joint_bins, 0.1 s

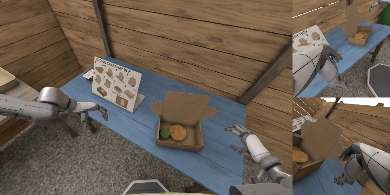R joints 35 96 -120 116 -84 -68 160, 344 -438 170, 56 8 -82, 82 12 57, 67, tips 12 9 134, 25 92 136, 6 93 136, -11 93 131. L joints 89 77 -131 130 57 -7 40, 447 233 200, -30 -13 -94, -65 75 10, 75, tips 11 -5 134, 25 -97 136, 6 -97 135, -11 -97 131. Torso joints 867. Base. Camera 131 -7 762, 64 -3 -76, -5 -100 0

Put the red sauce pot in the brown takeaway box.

128 128 128 128 128 128 127 167 128 128 128 128 128 128 128 128 128 128 128 128 129 128 127 128 129 129 127 185 128 128 128 128 128 128 128 128 128 128 128 128 128 130 134 126
